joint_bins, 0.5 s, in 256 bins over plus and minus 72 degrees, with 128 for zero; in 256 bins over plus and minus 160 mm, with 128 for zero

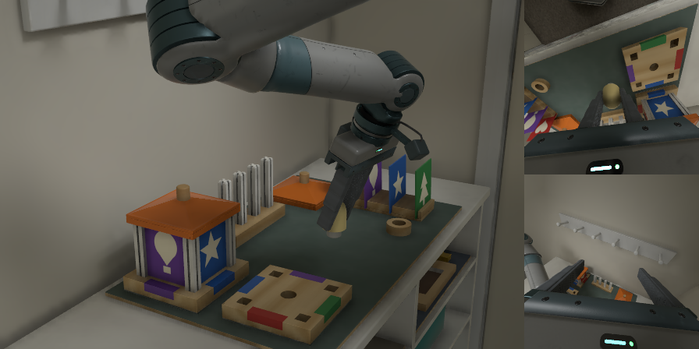R joints 68 25 -33 140 -122 100 43, 550 -37 623, 65 58 -50, 66 -75 0, 128. L joints 64 37 -109 125 31 -84 113, 478 167 121, 37 7 -93, -22 98 -1, 37. Torso joints 875. Camera -307 895 577, 76 -56 -34, -60 -80 -1

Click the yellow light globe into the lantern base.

128 128 128 128 128 128 128 255 125 154 119 131 113 149 114 55 128
